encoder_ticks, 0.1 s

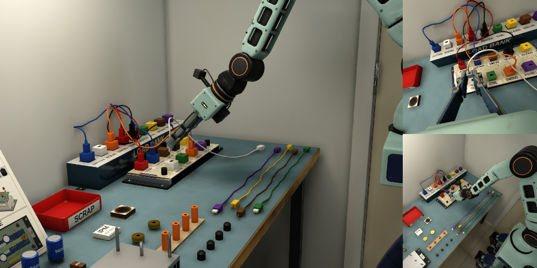R joints 7 34 11 122 14 -22 -15, 632 20 110, 71 1 -71, 0 -100 -2, 16. Torso joints 378. Base. Camera 20 1166 479, 41 -87 -27, -91 -42 -1
2130,2439,2175,3434,2211,1802,1872,16,378,0,0,2048

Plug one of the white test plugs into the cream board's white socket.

2120,2469,2168,3436,2207,1763,1867,0,378,0,0,2048
